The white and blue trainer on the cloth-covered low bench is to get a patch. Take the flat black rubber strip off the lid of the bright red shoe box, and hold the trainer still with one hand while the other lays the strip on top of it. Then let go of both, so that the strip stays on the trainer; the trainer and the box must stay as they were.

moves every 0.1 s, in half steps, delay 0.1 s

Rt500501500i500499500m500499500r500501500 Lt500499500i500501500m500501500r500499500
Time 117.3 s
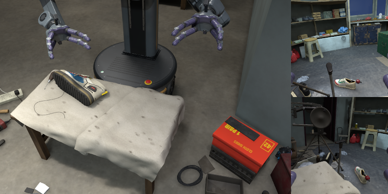C543 R412661505557507418419490443152t522413676i522587676m478587676r478413676e344644661 L547632471462507408408512538151t522588676i522412676m478412676r478588676e575664632

R498500502t500509500i500491500m500491500r500509500 L506508502502498500500t500491500i500509500m500509500r500491500
R496502504t500512500i500488500m500488500r500512500 L514518505504494500500t500488500i500512500m500512500r500488500
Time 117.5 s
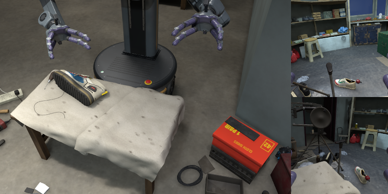C543 R412661505557507418419490443152t522413676i522587676m478587676r478413676e344644661 L547632471462507408408512538151t522587676i522413676m478413676r478587676e575664632

R491506509502498502500t500511500i500489500m500489500r500511500 L527536512506490502500t500489500i500511500m500511500r500489500
R485508515504498502500t500507499i500490499m500490499r500510499 L543558517508484503500t500492500i500511500m500511500r500489500
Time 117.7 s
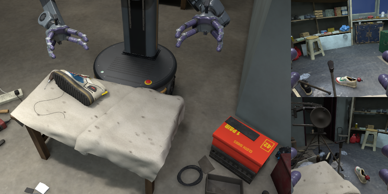C543 R412661505557507418419490443135t522423676i522577676m478577676r478423676e344644661 L549635472465509407407511536135t522577676i522423676m478423676r478577676e575663633

R476512522506498502500t500505500i500489500m500489500r500511500 L555572522512480503500t500495500i500511500m500511500r500489500
R472516528508498503500t500505500i500489500m500489500r500511500 L557578522514478505500t500495500i500511500m500511500r500489500
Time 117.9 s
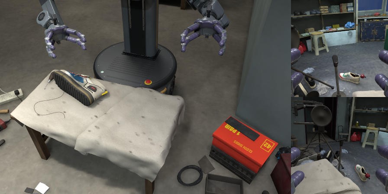C543 R410662507558509419419490442124t522427676i522571676m478571676r478429676e342641662 L554642474471512405405508530124t522572676i522429676m478429676r478571676e571663638

R468518532508496505500t500506500i500495500m500495500r500505500 L559580522514478505500t500494500i500511500m500511500r500489500
R463520536508496505500t500508500i500496500m500496500r500504500 L559580522514478505500t500493500i500511500m500511500r500489500
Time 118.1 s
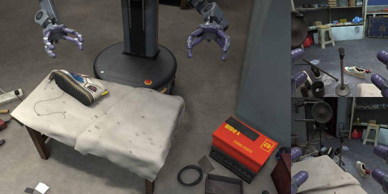C543 R406664511558512420420491441115t522430676i522564676m478564676r478436676e341637665 L561651476479516404403505522114t522569676i522436676m478436676r478564676e568662643

R461522537508496505500i500500499m500500499r500500499 L559580522514478503500t500492500i500511500m500511500r500489500
R463522538510496505500t500499500i500493500m500493500r500507500 L557582522514478503500t500492500i500511500m500511500r500489500
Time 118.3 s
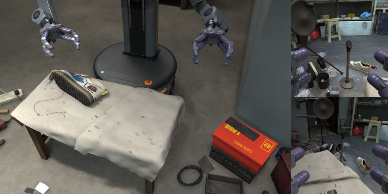C543 R402667515559516421421491439109t522435676i522563676m478563676r478437676e339631667 L568660479487520403401502514103t522565676i522442676m478442676r478558676e566661646

R464522536510496505500t500501500i500498500m500498500r500502500 L557580520514478503500t500491500i500505500m500505500r500495500
R464522534508496505500t500501500i500497500m500497500r500503500e497464518 L555580520514478505500t500491500i500504500m500504500r500496500
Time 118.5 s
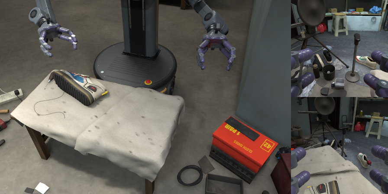C543 R398669519560520423422492438106t522435676i522560676m478560676r478440676e337624670 L574669481494525403400501506091t522559676i522449676m478449676r478551676e563660649

R464522536508494505500t500504500i500501500m500501500r500499500e504482522 L555580520514478505500t500491500
R463524538510494505500e504480524 L555580520514478503500t500501500i500506500m500506500r500494500
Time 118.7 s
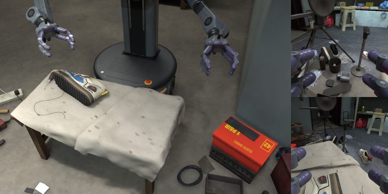C543 R394672523561523424423493436104t522437676i522559676m478559676r478441676e336620671 L580678483502530405400499498084t522553676i522450676m478450676r478550676e561661650

R462526535510496505500e505482520 L557582520514478503500t500498500i500501500m500501500r500499500
R462524535508496505500e508490523 L555584518514478505500t500498500i500503500m500503500r500497500
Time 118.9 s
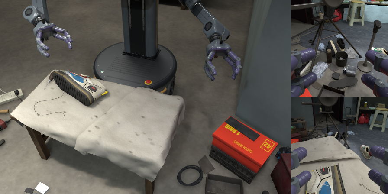C543 R390674527562527426425494434102t522439676i522560676m478560676r478440676e337618674 L587687485509534406401498490081t522553676i522453676m478453676r478547676e557663651

R461526537508496505500e510494523 L553584518514478505500t500493499i500506499m500506499r500494499
R461526537510496505500e509492521 L553582518516478503500t500500499i500499500m500499500r500501500
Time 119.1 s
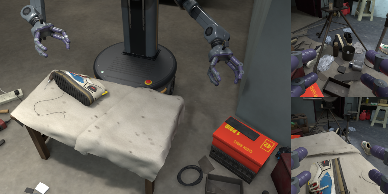C543 R386677531562530428426494433102t522439676i522560676m478560676r478440676e338617677 L593696487516539409402497481078t522550676i522453676m478453676r478547676e553665649

R463528536510496505500e507492517 L553584516516478503500t500499500i500497500m500497500r500503500
R464528534510494505500e509502517 L553586516514476505500
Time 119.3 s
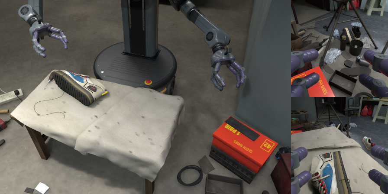C543 R382680535563534430427495432102t522439676i522560676m478560676r478440676e339616679 L599706489522544413404497473075t522549675i522455676m478455676r478545676e548669647

R464528534510494505500e511510515 L551586515514476505500
R464530532510496505500e513516515 L549588513516478503500
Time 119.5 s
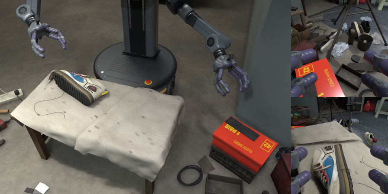C543 R378684539563538432428496431102t522439676i522560676m478560676r478440676e340616681 L605716491529549417406496465077t522548676i522452676m478452676r478548676e544673643

R468534532510496505500e511516511 L549588511516478503500
R472534528508496505500 L547588511514476505500
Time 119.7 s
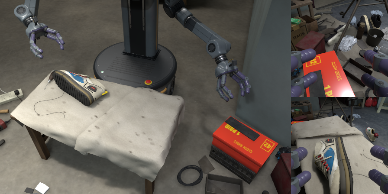C543 R374687543563541434429497430102t522439676i522560676m478560676r478440676e342618683 L611725493534553423409497458077t522548676i522452676m478452676r478548676e540676638

R476534522508496505500 L545588509514476503500
R481532517508496503500 L546590507516478503500
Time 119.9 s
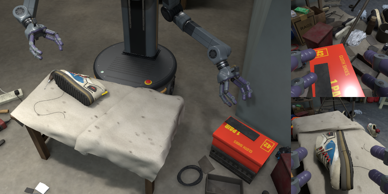C543 R372690545563543436430498429102t522439676i522560676m478560676r478440676e343619684 L615733494539556427412497452077t522548676i522452676m478452676r478548676e536679633

R489530509506496502500 L542592505516478505500
R498524504504498502500 L540594505514476503500e469522420
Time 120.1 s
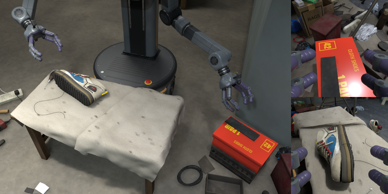C543 R369695547564546439431499428102t522439676i522560676m478560676r478440676e342618683 L621746495544562435418499443077t522548676i522452676m478452676r478548676e534682626

R502518498504498502500 L534590502512480503500e477518422
R502512496 L528586498508486503500e491512431
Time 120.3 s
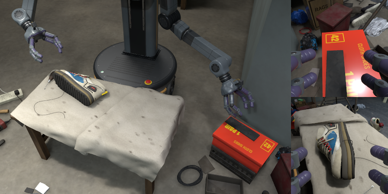C543 R369697548564547440432500427102t522439676i522560676m478560676r478440676e341618682 L626756496549565442423501437077t522548676i522452676m478452676r478548676e532684618

L524574498506492500500e504508446
R502502500 L516560497e514502465
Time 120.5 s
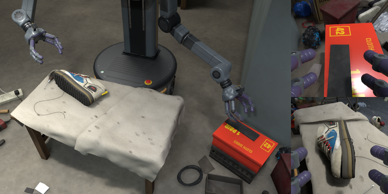C543 R370698547564548440432500427102t522439676i522560676m478560676r478440676e340617680 L628763496550567445425502434077t522548676i522452676m478452676r478548676e531685611

L510542497e519500481
R500500500 L506526496
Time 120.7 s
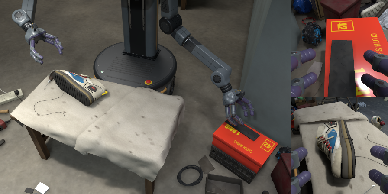C543 R370698547564548440432500427102t522439676i522560676m478560676r478440676e340617680 L630772495551568447426503433077t522548676i522452676m478452676r478548676e533686607

L502514498
hold
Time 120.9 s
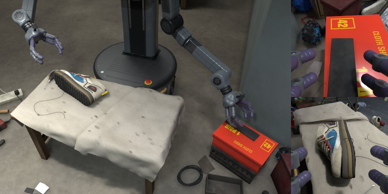C543 R370698547564548440432500427102t522439676i522560676m478560676r478440676e340617680 L631774495551568447426503433077t522548676i522452676m478452676r478548676e535686606

hold
L500500500
hold
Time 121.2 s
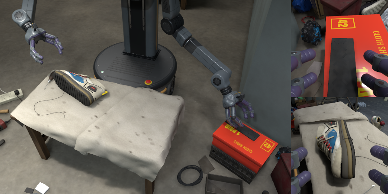C543 R370698547564548440432500427102t522439676i522560676m478560676r478440676e340617680 L631774495551568447426503433077t522548676i522452676m478452676r478548676e535686605

L502502498t500497500i500505500m500505500r500495500
L502504494t500488499i500518498m500518498r500482498
L503504492t500495499i500508499m500508499r500492499
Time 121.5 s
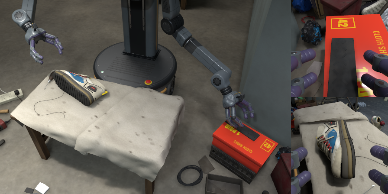C543 R370698547564548440432500427102t522439676i522560676m478560676r478440676e340617680 L631774495551568447426503433076t522548676i522452676m478452676r478548676e535686605

L503504492t500502500i500497500m500497500r500503500
L503504492
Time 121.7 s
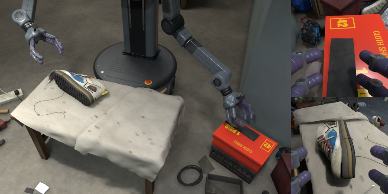C543 R370698547564548440432500427102t522439676i522560676m478560676r478440676e340617680 L631775494551568447426503433057t522540675i522464675m478464675r478536675e536686604

L503506492
L504506494
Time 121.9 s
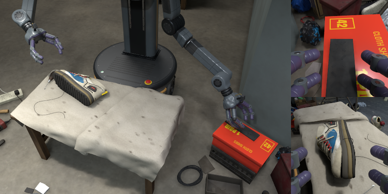C543 R370698547564548440432500427102t522439676i522560676m478560676r478440676e340617680 L631776493551568447426503433068t522545676i522457676m478457676r478543676e537686603

L504508494
L502508494
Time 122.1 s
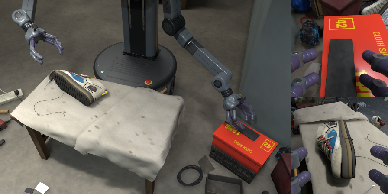C543 R370698547564548440432500427102t522439676i522560676m478560676r478440676e340617680 L632776492551568447426503433071t522546676i522455676m478455676r478545676e537686602

L500508494
L500508496
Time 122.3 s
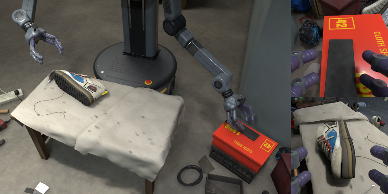C543 R370698547564548440432500427102t522439676i522560676m478560676r478440676e340617680 L632777492551568447426503433071t522546676i522455676m478455676r478545676e538686602

L500510498
L502508498
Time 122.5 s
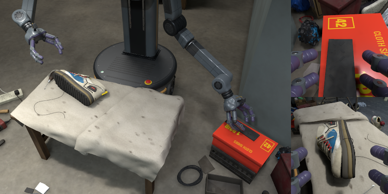C543 R370698547564548440432500427102t522439676i522560676m478560676r478440676e340617680 L632778491551568447426503433071t522546676i522455676m478455676r478545676e539685601

L500508498
L498510500
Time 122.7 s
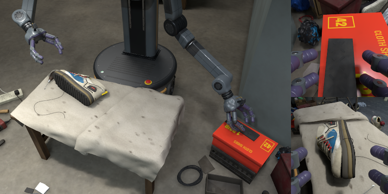C543 R370698547564548440432500427102t522439676i522560676m478560676r478440676e340617680 L632779491551568447426503433071t522546676i522455676m478455676r478545676e540685601

L500508500e498500494
L500508500e495500490
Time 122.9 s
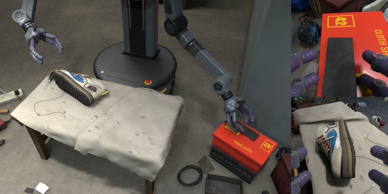C543 R370698547564548440432500427102t522439676i522560676m478560676r478440676e340617680 L632780491551568447426503433071t522546676i522455676m478455676r478545676e540685600

L500512500e495500490
L500512502r500501501
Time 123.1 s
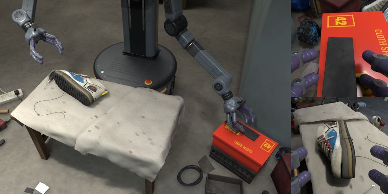C543 R370698547564548440432500427102t522439676i522560676m478560676r478440676e340617680 L632780491551568446426502433071t522546676i522455676m478455676r478545675e540685599

L500500500500500500500
L500500502
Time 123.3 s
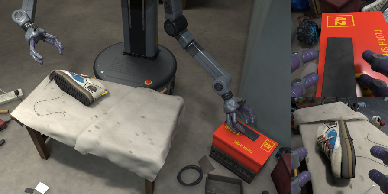C543 R370698547564548440432500427102t522439676i522560676m478560676r478440676e340617680 L632780490550567446426502433071t522546676i522455676m478455676r478544675e540685599

Lr500502501
hold
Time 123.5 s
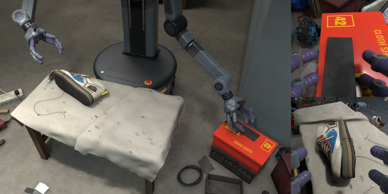C543 R370698547564548440432500427102t522439676i522560676m478560676r478440676e340617680 L632780490550568446426501433071t522546676i522455676m478455676r478545676e540685599

hold
hold
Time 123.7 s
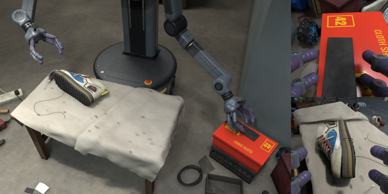C543 R370698547564548440432500427102t522439676i522560676m478560676r478440676e340617680 L632780491550567446426502433071t522546676i522455676m478455676r478546676e539685599

Lt500496500i500504500m500504500r500496500
L500502502502500498500t500488500i500512500m500512500r500488500
Lt500488500
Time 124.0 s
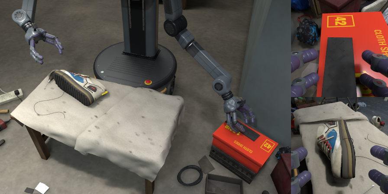C543 R370698547564548440432500427102t522439676i522560676m478560676r478440676e340617680 L632780491550567446426502433068t522544676i522457676m478457676r478545676e539685599

L500504502t500488500i500512500m500512500r500488500
Lt500490500i500511500m500511500r500487499
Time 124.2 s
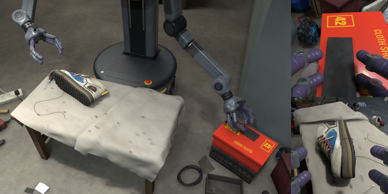C543 R370698547564548440432500427102t522439676i522560676m478560676r478440676e340617680 L632780491551567446426502433053t522536676i522464676m478464676r478539676e539685599

Lt500492498i500511498m500511498r500487497
Lt500491497i500513496m500515496r500483495
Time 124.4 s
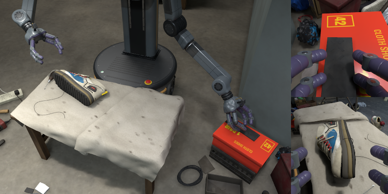C543 R370698547564548440432500427102t522439676i522560676m478560676r478440676e340617680 L632780491551567446426502433037t522528676i522472676m478469676r478533676e539685599

Lm500514496
Li500507497m500515495r500485496
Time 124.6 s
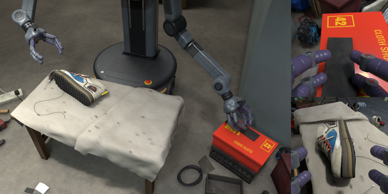C543 R370698547564548440432500427102t522439676i522560676m478560676r478440676e340617680 L632780491551567446426503433028t522524674i522477674m478469676r478531675e539685599

Lt500498499i500504499m500516495r500484496
Lt500498499i500504499m500518494r500483495
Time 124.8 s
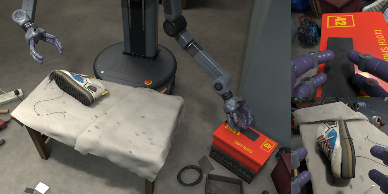C543 R370698547564548440432500427102t522439676i522560676m478560676r478440676e340617680 L632780491551567446426502433019t522521673i522483672m478469676r478531675e539685599

Lt500497499i500504499m500519494r500481495
Lt500497499i500504499m500520493r500480494
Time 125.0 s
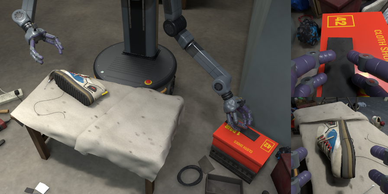C543 R370698547564548440432500427102t522439676i522560676m478560676r478440676e340617680 L632780491551567446426502433015t522520672i522485671m478469676r478531675e539685599

Lt500497499i500504499m500521493r500479494
Lt500497499m500523492r500478493
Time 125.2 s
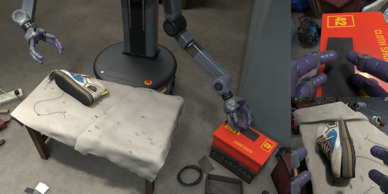C543 R370698547564548440432500427102t522439676i522560676m478560676r478440676e340617680 L632780491551567446426502433011t522518672i522487671m478469676r478531675e539685599

Li500503498r500477492
L500502502t500498499i500504498m500525491r500475492
L500498502t500498499i500504498m500526490r500474491
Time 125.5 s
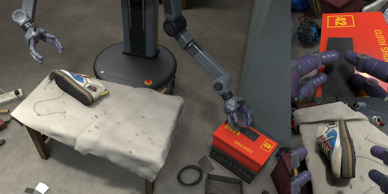C543 R370698547564548440432500427102t522439676i522560676m478560676r478440676e340617680 L632780491551567446426502433006t522516671i522490669m478469676r478531675e539685599

L500488502t500497499i500504499m500527490r500473491
L500472500i500502499
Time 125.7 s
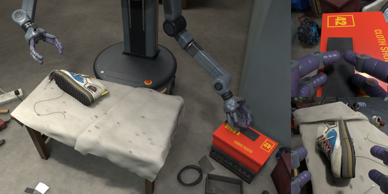C543 R370698547564548440432500427102t522439676i522560676m478560676r478440676e340617680 L632780491551568447426503433003t522514670i522492668m478469676r478531675e538686599

L502456498t500501500i500499501m500525491r500475492
L502448498t500513506i500481508m500505500r500494501
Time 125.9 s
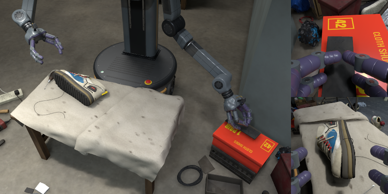C543 R370698547564548440432500427102t522439676i522560676m478560676r478440676e340617680 L632776491551567446426503433000t522513670i522494668m478469676r478531675e537686600

L502448500m500506500r500493501
L500460500t500509504m500507500r500492500
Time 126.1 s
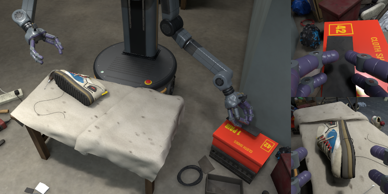C543 R370698547564548440432500427102t522439676i522560676m478560676r478440676e340617680 L632770491551567446426503433017t522520674i522484673m478469676r478531677e534686601

L500474500m500508499r500491499e484500497
Lm500509498r500490498
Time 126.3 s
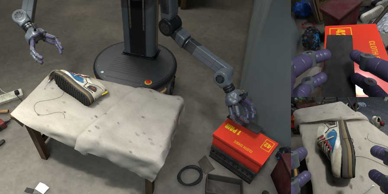C543 R370698547564548440432500427102t522439676i522560676m478560676r478440676e340617680 L632766491551568447426503433030t522525676i522476676m478469677r478530678e532686602

Lm500510497
Lm500511497r500489497
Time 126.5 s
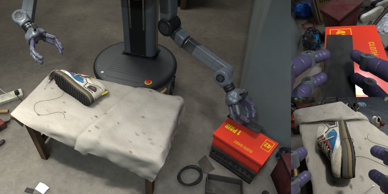C543 R370698547564548440432500427102t522439676i522560676m478560676r478440676e340617680 L632766491551568447426503433031t522526676i522475676m478469677r478530678e531686601

Lm500512497r500488496
L500498500m500513496r500487496
Lm500514496r500486495
R500502500t500505500i500496500m500496500r500504500 L498490500m500515495r500485495e485502491
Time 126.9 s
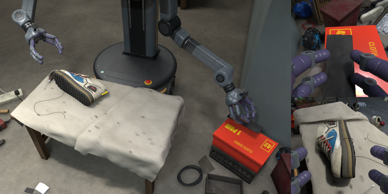C543 R370698547564548440432500427102t522439676i522560676m478560676r478440676e340617680 L632766491551567447426503433031t522526676i522475676m478469677r478530678e531686601

R502508498 L494476498m500516495e458502473
R504518494502500502500i500496500m500496500r500504500 L484456497500504500500m500517495r500484495e449500483
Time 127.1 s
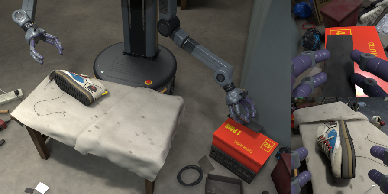C543 R370699547564548440432500427098t522442676i522558676m478558676r478442676e340617680 L632764491551567446426503433031t522526676i522475676m478469677r478530677e529686601

R507530490504500504500i500495500m500495500r500505500 L470430498500512500500m500518494r500483494e465500516
R509534489504500504500i500499500m500499500r500501500 L468422500500520500500m500519494r500482494e485500539
